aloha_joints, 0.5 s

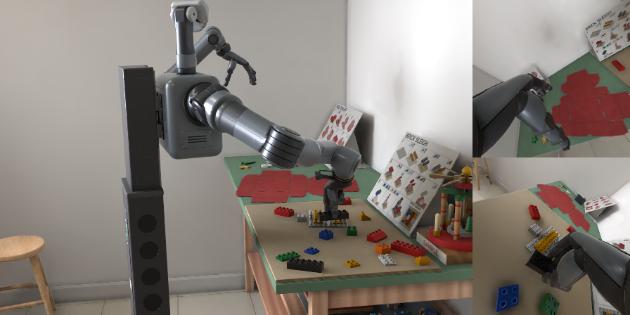R joints 30 70 -51 117 89 -48 -40, 472 -172 67, 0 0 -100, 19 98 0, 25, tips 16 24 123, 25 66 125, 6 66 124, -13 42 57. L joints -28 73 70 126 93 -96 15, 363 486 447, 0 0 -100, -100 0 0, 96, tips 17 13 122, 29 -106 123, 6 -107 125, -18 -107 121. Torso joints 680. Base. Camera -284 -1769 629, 26 94 -21, 96 -27 -3
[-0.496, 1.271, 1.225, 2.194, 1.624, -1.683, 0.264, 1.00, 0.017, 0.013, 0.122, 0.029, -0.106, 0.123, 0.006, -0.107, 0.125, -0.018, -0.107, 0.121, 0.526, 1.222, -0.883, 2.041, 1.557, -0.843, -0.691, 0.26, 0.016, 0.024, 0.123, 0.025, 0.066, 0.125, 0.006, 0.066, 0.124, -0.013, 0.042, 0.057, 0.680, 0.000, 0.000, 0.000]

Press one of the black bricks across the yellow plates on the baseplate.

[-0.496, 1.272, 1.227, 2.194, 1.625, -1.684, 0.264, 1.00, 0.017, 0.013, 0.122, 0.029, -0.106, 0.123, 0.006, -0.107, 0.125, -0.018, -0.107, 0.121, 0.534, 1.098, -0.970, 2.071, 1.175, -0.772, -0.243, 0.11, 0.022, 0.065, 0.105, 0.023, 0.044, 0.117, 0.006, 0.048, 0.116, -0.013, 0.041, 0.057, 0.680, 0.000, 0.000, 0.000]
